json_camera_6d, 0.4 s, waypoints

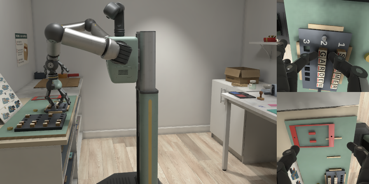R -630 -146 2121, 1 98 19, 99 -4 16, 100, tips 0 -59 145, 23 101 130, 0 58 147, -23 102 129. L -499 68 1721, 6 98 18, -99 8 -15, 20, tips 0 20 145, 23 -78 145, 0 -17 146, -23 -78 145. Base. Camera 454, 0 -98 -19
{"right": {"position": [-0.630, -0.146, 2.121], "rotation": [-0.166, -0.189, 0.968, 0.986, -0.039, 0.161], "gripper": 0.100, "thumb": [0.000, -0.059, 0.145], "index": [0.023, 0.101, 0.130], "middle": [0.000, 0.058, 0.147], "ring": [-0.023, 0.102, 0.129]}, "left": {"position": [-0.499, 0.068, 1.721], "rotation": [0.158, 0.173, -0.972, -0.986, 0.083, -0.146], "gripper": 0.020, "thumb": [0.000, 0.020, 0.145], "index": [0.023, -0.078, 0.145], "middle": [0.000, -0.017, 0.146], "ring": [-0.023, -0.078, 0.145]}, "base": [0.000, 0.000, 0.000]}

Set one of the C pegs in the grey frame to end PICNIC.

{"right": {"position": [-0.630, -0.145, 2.121], "rotation": [-0.156, -0.190, 0.969, 0.988, -0.036, 0.152], "gripper": 0.100, "thumb": [0.000, -0.061, 0.146], "index": [0.023, 0.103, 0.130], "middle": [0.000, 0.059, 0.147], "ring": [-0.023, 0.102, 0.129]}, "left": {"position": [-0.512, 0.053, 1.653], "rotation": [0.158, 0.174, -0.972, -0.986, 0.085, -0.145], "gripper": 0.023, "thumb": [0.000, 0.022, 0.145], "index": [0.023, -0.097, 0.134], "middle": [0.000, -0.019, 0.146], "ring": [-0.023, -0.093, 0.136]}, "base": [0.000, 0.000, 0.000]}
